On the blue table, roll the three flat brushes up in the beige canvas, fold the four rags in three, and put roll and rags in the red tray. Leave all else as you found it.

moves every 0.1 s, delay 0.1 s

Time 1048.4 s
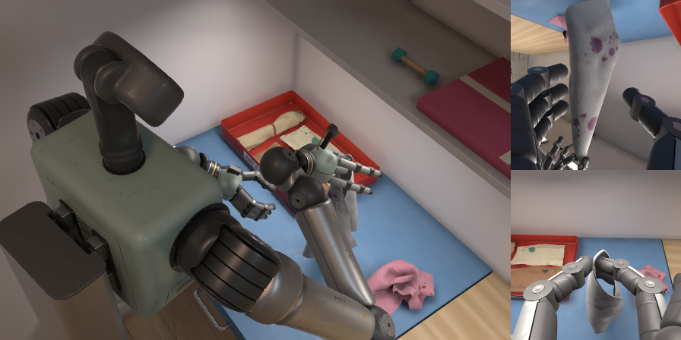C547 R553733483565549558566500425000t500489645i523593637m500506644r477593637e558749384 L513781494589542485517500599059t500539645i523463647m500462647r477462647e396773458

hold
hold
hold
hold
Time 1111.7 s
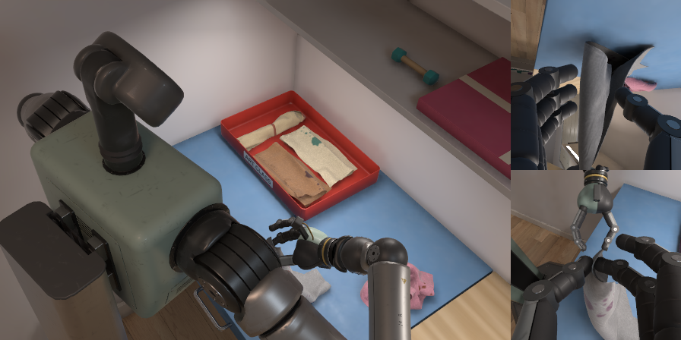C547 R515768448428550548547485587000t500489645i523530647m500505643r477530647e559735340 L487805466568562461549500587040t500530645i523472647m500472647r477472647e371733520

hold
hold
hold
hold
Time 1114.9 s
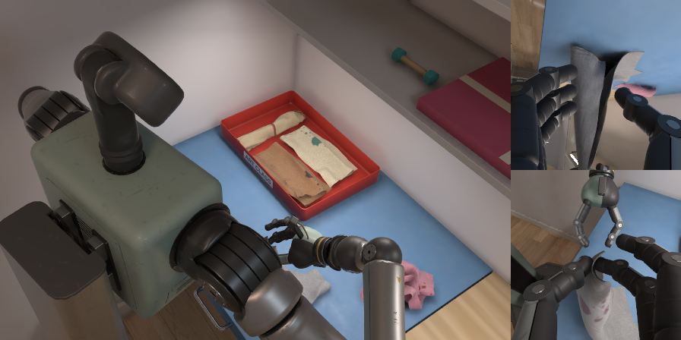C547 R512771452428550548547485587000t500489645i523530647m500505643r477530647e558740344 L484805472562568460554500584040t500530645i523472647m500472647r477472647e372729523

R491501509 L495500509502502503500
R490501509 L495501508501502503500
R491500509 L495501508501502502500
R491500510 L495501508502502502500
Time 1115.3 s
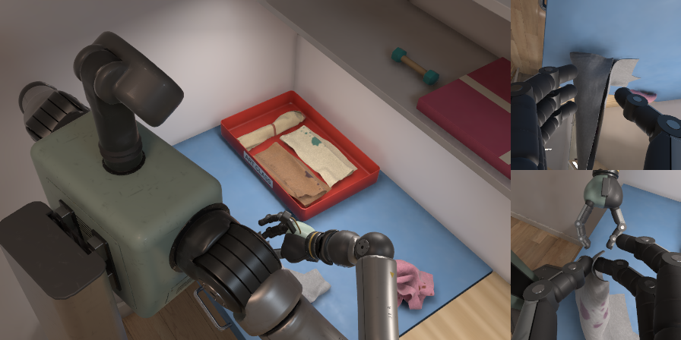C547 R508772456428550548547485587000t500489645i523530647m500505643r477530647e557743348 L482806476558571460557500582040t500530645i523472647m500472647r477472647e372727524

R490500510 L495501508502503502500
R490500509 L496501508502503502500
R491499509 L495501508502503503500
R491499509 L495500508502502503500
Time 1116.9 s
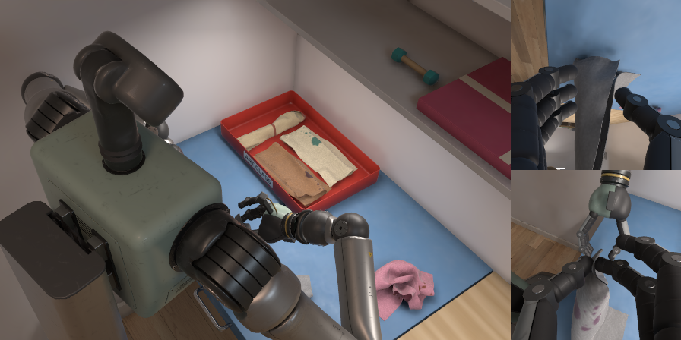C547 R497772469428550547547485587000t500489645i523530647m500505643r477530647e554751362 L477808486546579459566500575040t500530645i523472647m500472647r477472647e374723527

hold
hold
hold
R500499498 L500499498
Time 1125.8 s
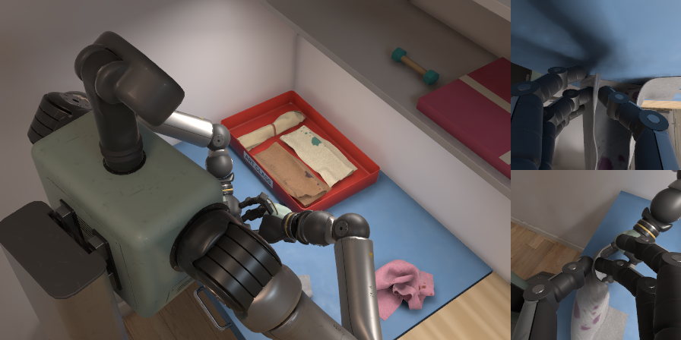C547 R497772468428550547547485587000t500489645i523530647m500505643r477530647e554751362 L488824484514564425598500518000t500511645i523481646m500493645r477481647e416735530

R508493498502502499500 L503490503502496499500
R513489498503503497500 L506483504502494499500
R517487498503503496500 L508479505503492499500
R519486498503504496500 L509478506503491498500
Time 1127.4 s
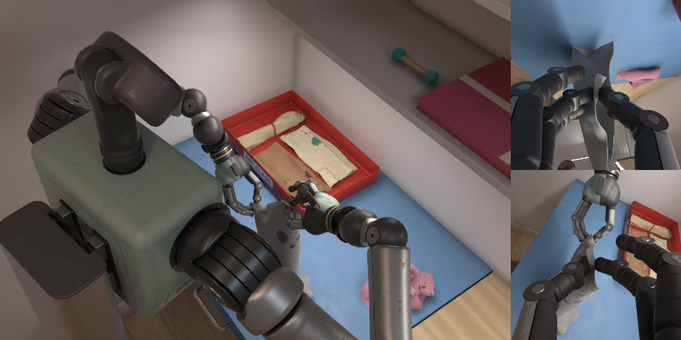C547 R528754466449551569557461572000t500489646i523530647m500505643r477530647e561737345 L504790498552574457579478557000t500511645i523481646m500493645r477481647e393724534

R516491499503503496500 L509479507506494496500
R515491500503503496500 L510478507507495496500
R515491500503503497500 L510479508508496496500
R515491500503503497500 L509479508508496495500
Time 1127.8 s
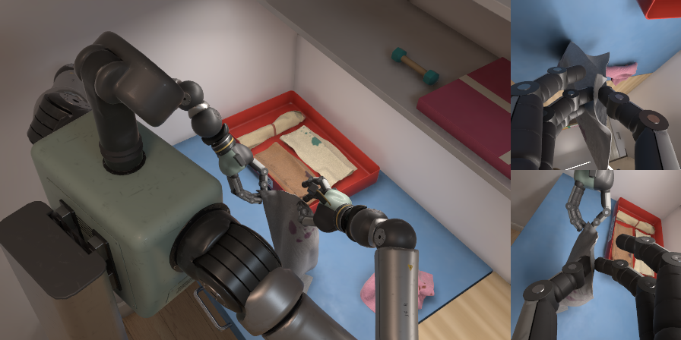C547 R535750467454551573558455567000t500489646i523530647m500505643r477530647e562734342 L509781501559575469573467560000t500511645i523481646m500493645r477481647e392722535

R515491500503503497500 L509478507508496495500
R514492500502503497500 L509478506508496496500
R514492501502503497500 L509479506508496496500
R515491502503503497500 L510479507508496495500
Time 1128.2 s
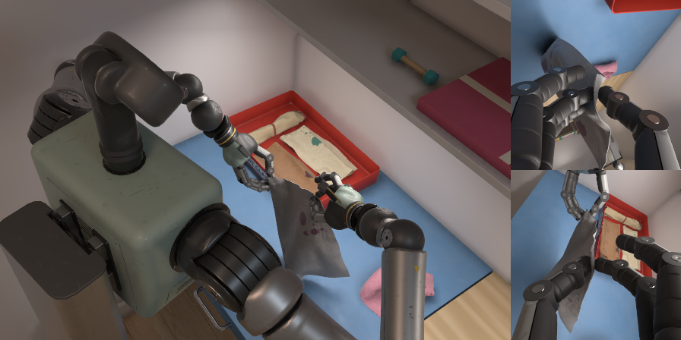C547 R542747468460550577559450563000t500489646i523530647m500505643r477530647e563732341 L513772505565574482567455560000t500511645i523481646m500493645r477481647e393720536

R514492502503503497500 L510479507508497495500
R512493501503503497500e499501501 L509479507508496495500
R512493501503503497500 L509479507509496496500
R512493502503503497500 L510478506510496496500e513494504
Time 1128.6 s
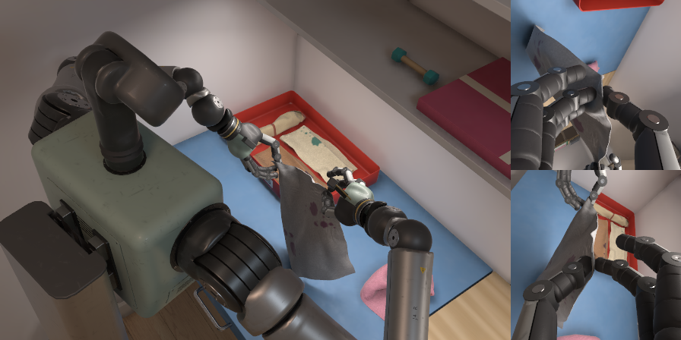C547 R548744469466548581559444558000t500489646i523530647m500505643r477530647e562732340 L518763509571570495560444557000t500511645i523481646m500493645r477481647e395718537

R511494503503503496500 L510479505511496497500e517493505
R511494503503503496500 L510479505512495498500
R510494502503503497500 L510479505512495499500
R511494502503504497500 L510479505512496499500
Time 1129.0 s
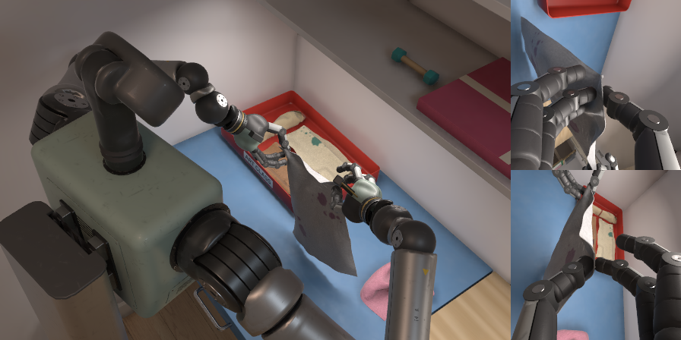C547 R554741470471546584559439553000t500489646i523530647m500505643r477530647e562732339 L522754512573568512554433550000t500511645i523481646m500493645r477481647e404715540

R510494503503504496500 L509479506513496499500
R509494503503503496500 L509478506513495499500
R508495503503503496500 L510478505513495499500
R508495503503503497500 L511479504513495499500e538480502
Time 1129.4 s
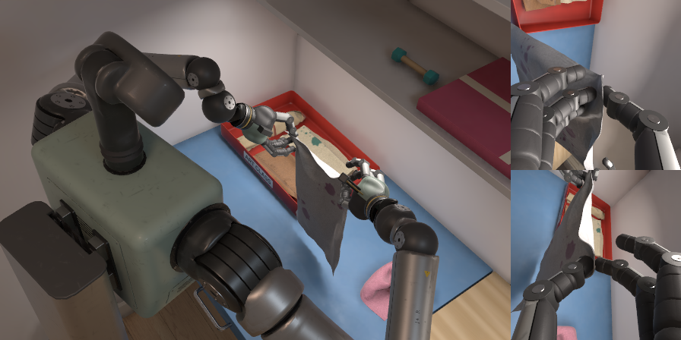C547 R558739472478543588558434547000t500489646i523530647m500505643r477530647e561732339 L527745515572563529551423539000t500511645i523481646m500493644r477481647e418711541

R508495503503503497500 L510479504512495499500e537472502
R507496503503503497500m500492496 L507482504510496499500e530474500
R503497502502502498500 L504488503508497499500e522481499
R500498501 L501493502m500508496
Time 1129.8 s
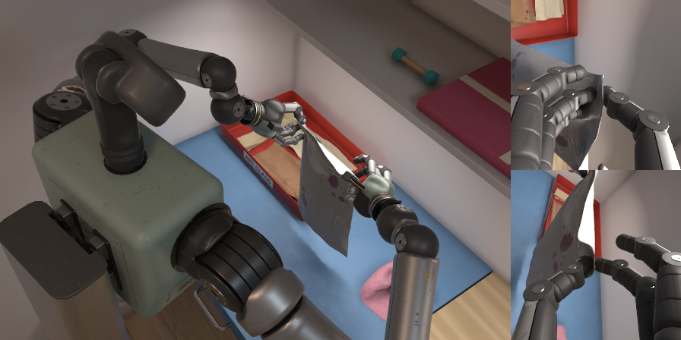C547 R562738474483540590558430542000t500489646i523530647m500505643r477530647e561733339 L531738517571556542548417530000t500511645i523481646m500494644r477481647e430700541

hold
hold
L499499499
hold
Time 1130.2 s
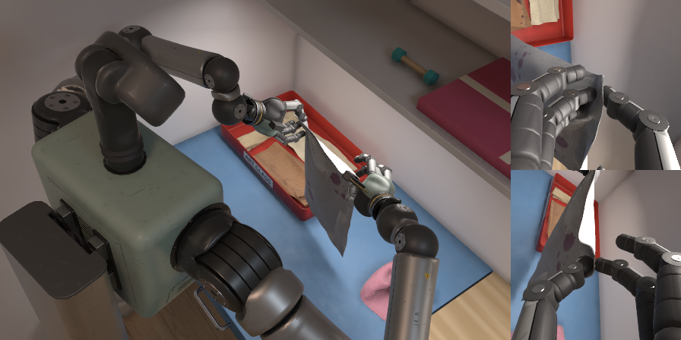C547 R562738474483540590557430542000t500489646i523530647m500505643r477530647e561733339 L531737518571556543547417529000t500511645i523481646m500494644r477481647e431699541

hold
hold
hold
hold
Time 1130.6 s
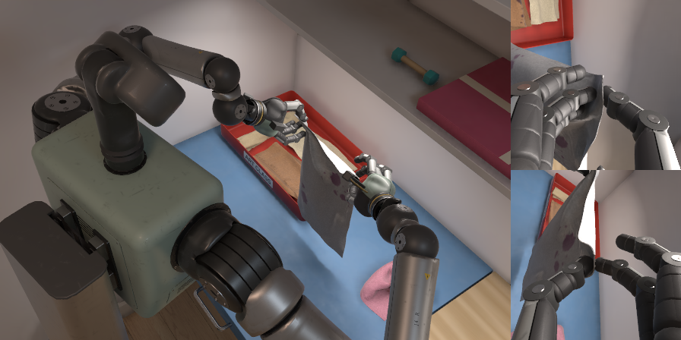C547 R562738474483540590557430542000t500489646i523530647m500505643r477530647e561733339 L531737518571556543547417529000t500511645i523481646m500494644r477481647e432699541

hold
R498499500 L497499500
R498499501
hold
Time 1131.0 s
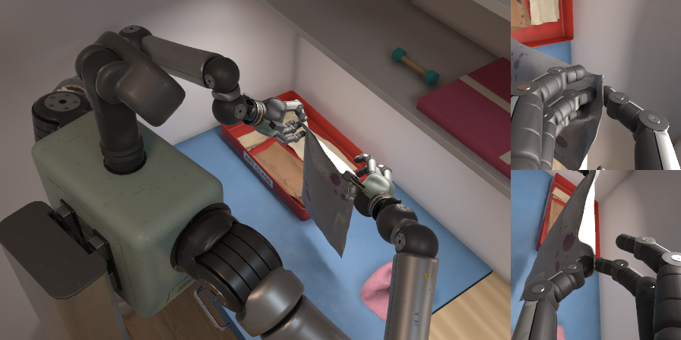C547 R562738474483540590557430542000t500489646i523530647m500505643r477530647e561733339 L531737518571556543547417529000t500511645i523481646m500494644r477481647e431699541

R498499500 L498499499
hold
hold
hold
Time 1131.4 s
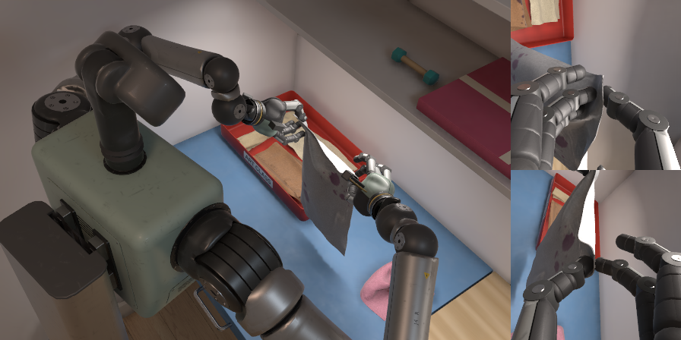C547 R562738474483540590557430542000t500489646i523530647m500505643r477530647e561733339 L531738518571556543547417529000t500511645i523481646m500494644r477481647e431699541

hold
hold
hold
hold
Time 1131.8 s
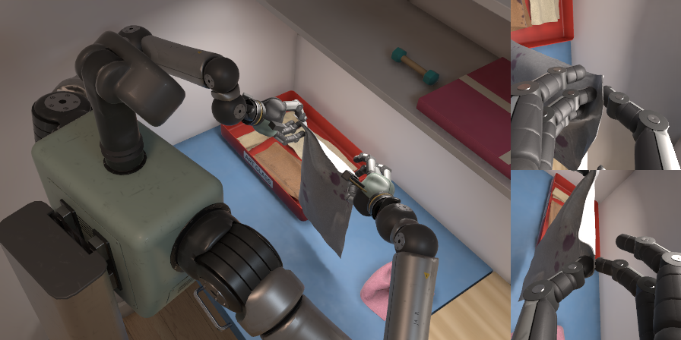C547 R562738474483540590557430542000t500489646i523530647m500505643r477530647e561733339 L531737518571556543547417529000t500511645i523481646m500494644r477481647e431699541

hold
hold
hold
hold
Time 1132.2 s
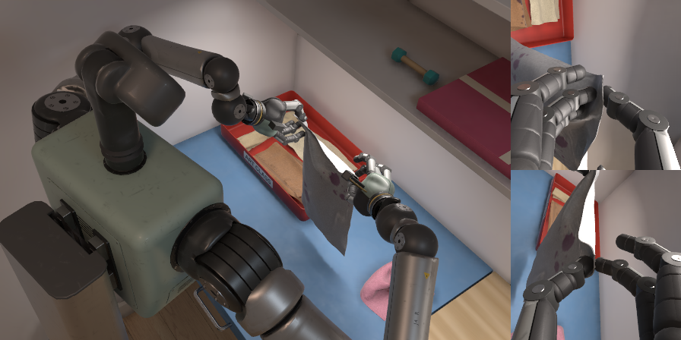C547 R562738474483540590557430542000t500489646i523530647m500505643r477530647e561733339 L531737518571556543547417529000t500511645i523481646m500494644r477481647e431699541

hold
hold
hold
hold
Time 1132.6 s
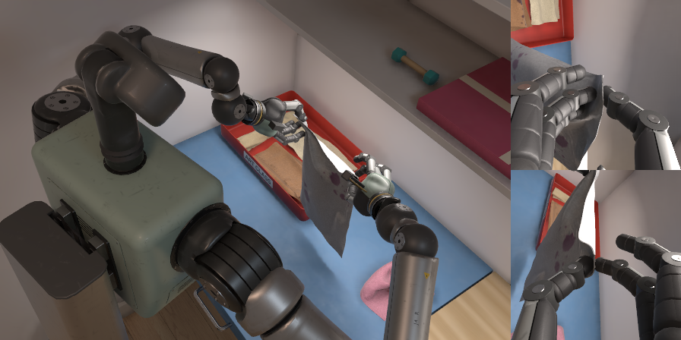C547 R562738474483540590557430542000t500489646i523530647m500505643r477530647e561733339 L531737518571556543547417529000t500511645i523481646m500494644r477481647e431699541

hold
Le500509498
hold
hold
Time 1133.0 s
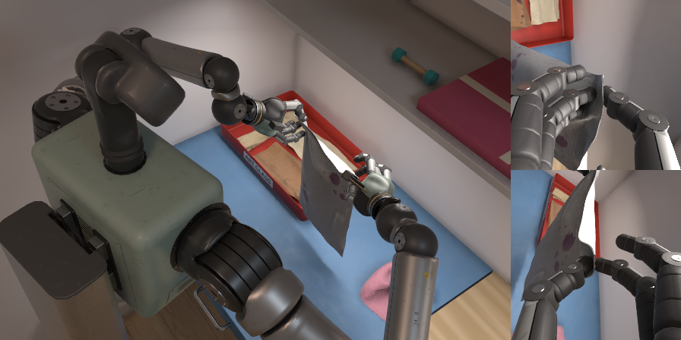C547 R562738474483540590557430542000t500489646i523530647m500505643r477530647e561733339 L531737518571556543547417529000t500511645i523481646m500494644r477481647e431701541

hold
hold
hold
hold
hold
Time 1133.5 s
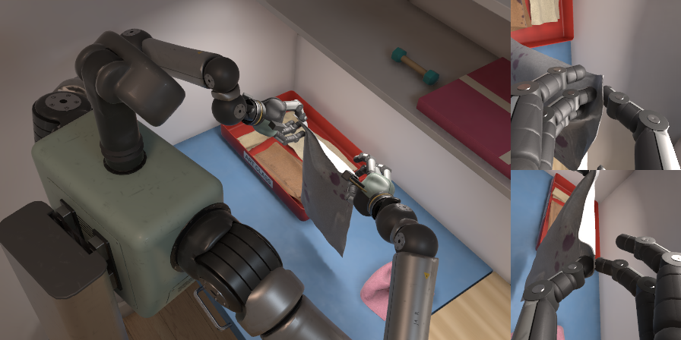C547 R562738474483540590557430542000t500489646i523530647m500505643r477530647e561733339 L531737518571556543547417529000t500511645i523481646m500494644r477481647e431701541

hold
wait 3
R499498502501501498500 L499498503
R500498505501501497500 L500498506501500499500e491497503
R501498509502501496500 L500498510e487493505
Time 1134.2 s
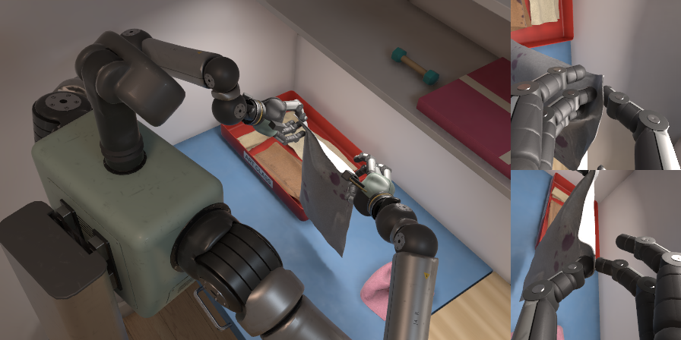C547 R562738475485540590556428541000t500489646i523530647m500505643r477530647e561734340 L531737519571556543547417529000t500511645i523481646m500494644r477481647e430701541

R502497511502502495500 L500497513501500498500e483496503
R501497512502502495500 L501497514501500498500
R502497513503502495500 L501497515501500498500
R502499513503503495500 L501497514501501498500e481510500
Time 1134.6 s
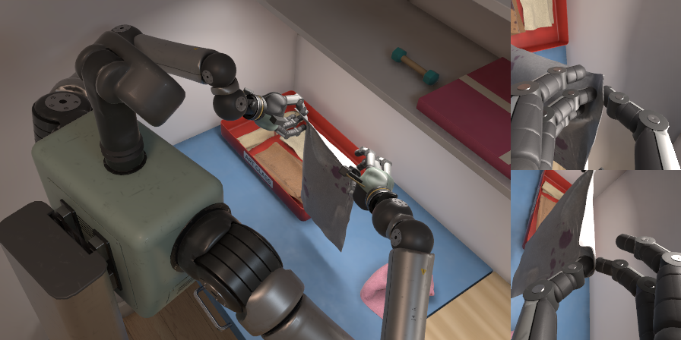C547 R563737480489538592552423537000t500488646i523530647m500505643r477530647e561737345 L532737524572553544545415528000t500511645i523481646m500494644r477481647e423700543

R502498512502503495500 L501498514501500498500e483511500
R501498512502502495500 L501498514501500498500
R502499512503502495500 L501498513501500498500
R501499513503502495500 L501499514501500498500
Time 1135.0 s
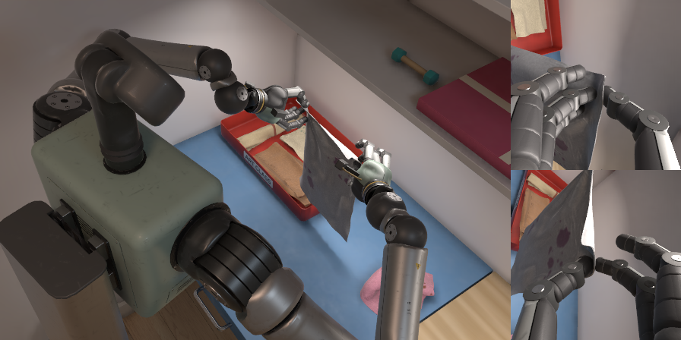C547 R565736486495535594548418533000t500488646i523530647m500505643r477530647e560741349 L533736531573551545543414527000t500511645i523481646m500494644r477481647e416703543

R502499513502501495500 L501499514
R502499513502500496500 L501499514501500498500
R502500513502501497500 L501499513
R501499513503501496500m500492496 L501499514501500498500
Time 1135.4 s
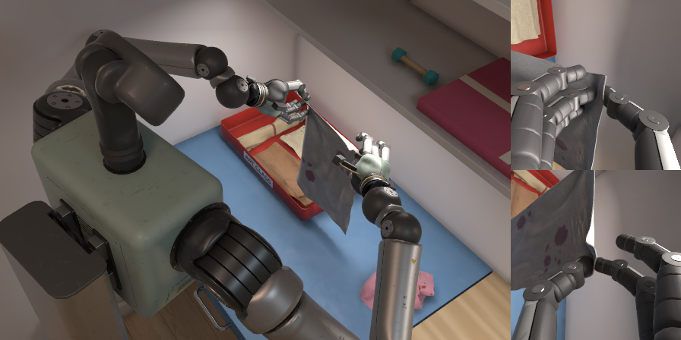C547 R566736492499532595543414529000t500488646i523530647m500505643r477530647e559744355 L534736537574549546541413525000t500511645i523481646m500494644r477481647e411704543

R501499514503500496500 L501499514502500498500
R501500514502500496500 L501500514
R502500514502501496500 L501500514501499499500
R501499514502501496500 L501499514501499498500
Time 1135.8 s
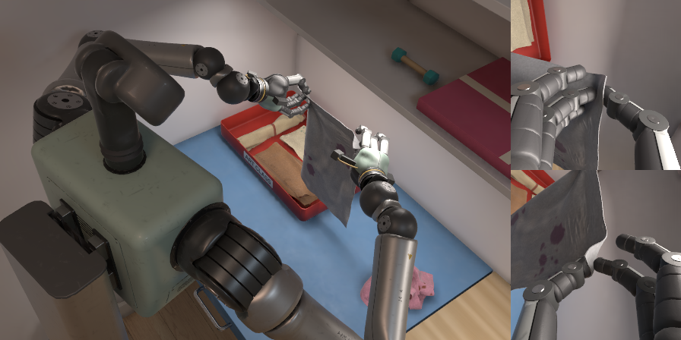C547 R566736499501528596538411526000t500488646i523530647m500505643r477530647e558747360 L535736544575546547540411524000t500511645i523481646m500494644r477481647e408704543

R501499513502501497500 L501499513
R501500511502500497500 L500499511501500498500
R500499508 L500499507
R500499503501500499500 L499499503
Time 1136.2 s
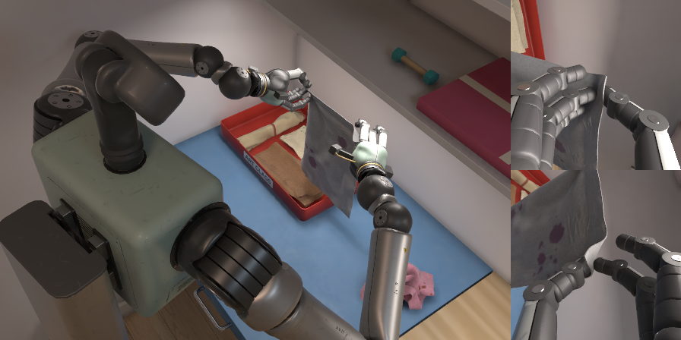C547 R567737504503525597534409523000t500488646i523530647m500505643r477530647e557749365 L536736550576544548537410523000t500511645i523481646m500494644r477481647e406704543

R499499500
hold
hold
hold
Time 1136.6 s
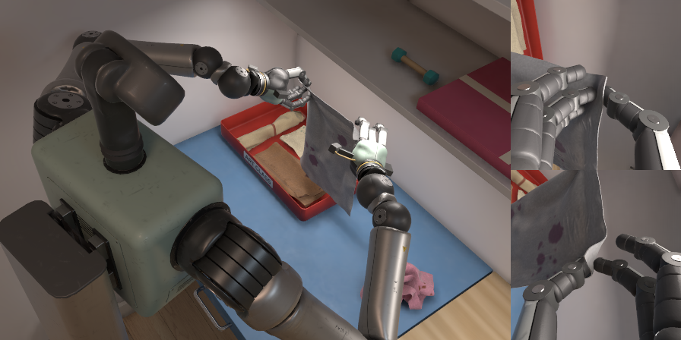C547 R567736505503525597534408522000t500488646i523530647m500505643r477530647e557749365 L536736550576544548537410523000t500511645i523481646m500494644r477481647e405704543

hold
R500499498 L500499499
L501499499
hold
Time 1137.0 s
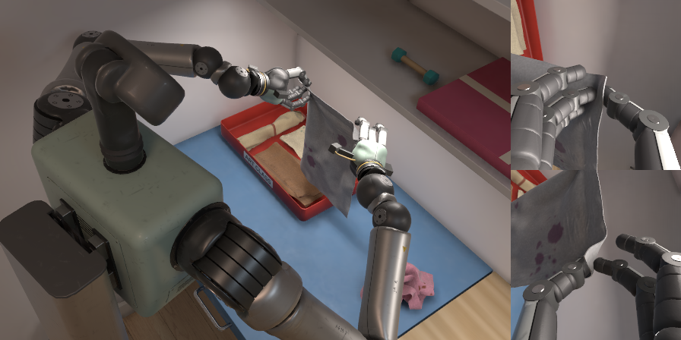C547 R567736505503525597534408522000t500488646i523530647m500505643r477530647e557749365 L536736550576544548537410523000t500511645i523481646m500494644r477481647e406704543

hold
hold
hold
L499499498e502511497
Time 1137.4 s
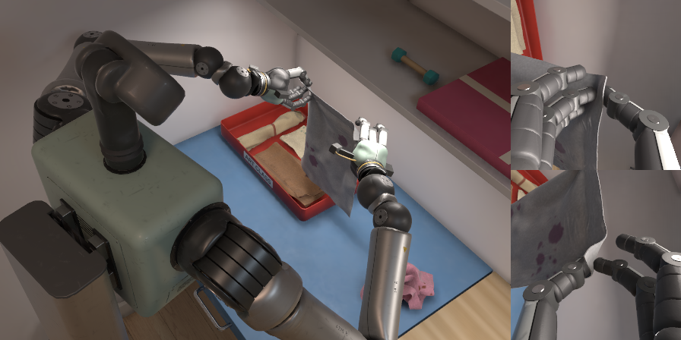C547 R567736505503525597534408522000t500488646i523530647m500505643r477530647e557749365 L536736550576544548537410523000t500511645i523481646m500494644r477481647e406704543

Le501525494
Le501533491
L499500500e502533489
Le503534487
